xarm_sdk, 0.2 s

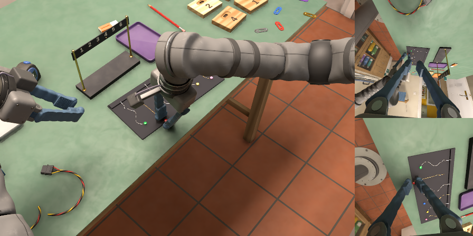R 537 -49 22, 19 -3 -98, 97 -12 19, 13. L 622 132 165, -16 -62 -77, 97 -24 0, 14. Camera 176 349 748, 38 -46 -80, -77 -64 1
right.set_servo_cartesian([537.1, -49.0, 21.9, 168.9, 0.1, 82.7])
right.set_gripper_position(89)
left.set_servo_cartesian([621.6, 132.2, 164.8, -180.0, 40.1, 76.0])
left.set_gripper_position(96)

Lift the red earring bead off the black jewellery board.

right.set_servo_cartesian([537.1, -49.0, 12.9, 168.8, 0.1, 82.7])
left.set_servo_cartesian([621.7, 132.2, 164.7, -180.0, 40.1, 76.0])
